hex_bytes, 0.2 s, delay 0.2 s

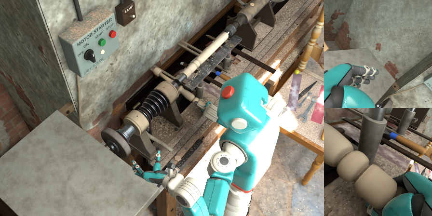R 151 1389 975, -49 84 22, 55 11 83, 0, tips 10 27 78, 14 33 80, 3 31 79, -8 38 79, -17 38 71. L -62 944 500, -27 9 96, 92 -27 28, 63, tips 10 8 81, 14 -69 82, 3 -70 83, -8 -70 80, -19 -69 68. Camera 1409, -2 81 58, 100 2 0

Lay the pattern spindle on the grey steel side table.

7947F97969B07AF800FFF80982B7E57FF7E67E68007F27F48008008008008008007CA8538EF7CE72891A000800800800800800800800800800800800800800800800
